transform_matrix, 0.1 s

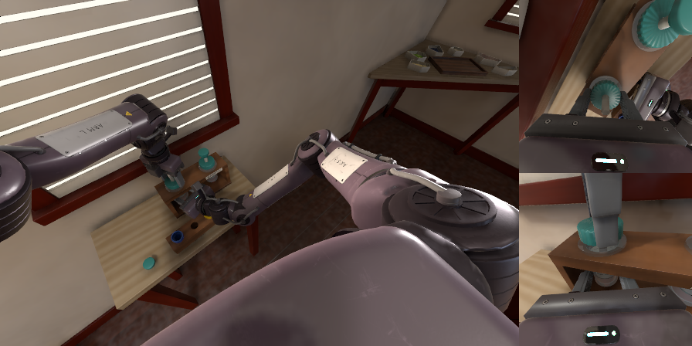R 593 0 71, 85 42 -31, 44 -90 0, 44. L 598 2 151, 1 1 -100, -80 -60 -1, 53. Base. Camera 120 -40 709, 50 -32 -80, -53 -85 0
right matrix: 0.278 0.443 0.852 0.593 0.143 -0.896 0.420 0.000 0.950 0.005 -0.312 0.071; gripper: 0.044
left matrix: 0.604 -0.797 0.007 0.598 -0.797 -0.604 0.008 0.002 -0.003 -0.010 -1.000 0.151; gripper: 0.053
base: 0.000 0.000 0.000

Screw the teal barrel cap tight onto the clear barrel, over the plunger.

right matrix: 0.275 0.444 0.853 0.594 0.142 -0.896 0.421 0.000 0.951 0.006 -0.310 0.071; gripper: 0.041
left matrix: 0.159 -0.987 -0.003 0.597 -0.987 -0.159 0.005 0.001 -0.006 0.002 -1.000 0.150; gripper: 0.044
